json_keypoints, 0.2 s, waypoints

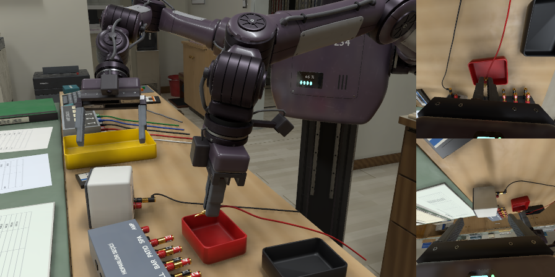R 563 -321 135, 60 38 -70, -53 85 0, 102. L 618 -91 70, -3 -19 -98, 81 57 -14, 8. Camera 1117 129 368, -86 -39 -32, -41 91 0
{"right": {"points": [490.7, -366.4, 219.4, 595.3, -372.7, 134.9, 530.6, -269.4, 135.0]}, "left": {"points": [622.2, -67.7, 187.6, 629.4, -82.9, 68.0, 607.0, -98.5, 71.8]}}

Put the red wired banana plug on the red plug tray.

{"right": {"points": [489.9, -367.8, 222.7, 594.0, -374.4, 137.6, 529.4, -271.0, 137.9]}, "left": {"points": [624.4, -66.0, 184.9, 628.6, -83.1, 65.8, 612.4, -94.4, 68.5]}}
